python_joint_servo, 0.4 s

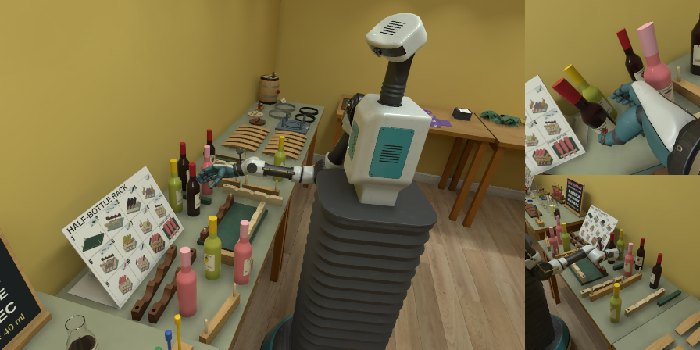R joints 8 16 85 35 -25 53, 589 -285 142, 61 67 -43, 74 -68 0, 77, tips 15 1 124, 21 92 126, 4 93 126, -12 93 122, -28 94 107. Torso joints 441. Base. Camera 312 981 902, 2 -88 -48, -100 -7 7
arm.servo_j([0.144, 0.277, 1.489, 0.619, -0.438, 0.926])
arm.gripper.move(0.077)
arm.move_thumb(0.015, 0.001, 0.124)
arm.move_index(0.021, 0.092, 0.126)
arm.move_middle(0.004, 0.093, 0.126)
arm.move_ring(-0.012, 0.093, 0.122)
arm.move_little(-0.028, 0.094, 0.107)
torso.move(0.441)
base.move(0.000, 0.000, 0.000)

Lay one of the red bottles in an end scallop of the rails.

arm.servo_j([0.270, 0.164, 1.261, 0.659, -0.354, 0.755])
arm.move_middle(0.004, 0.092, 0.125)
arm.move_little(-0.027, 0.094, 0.107)
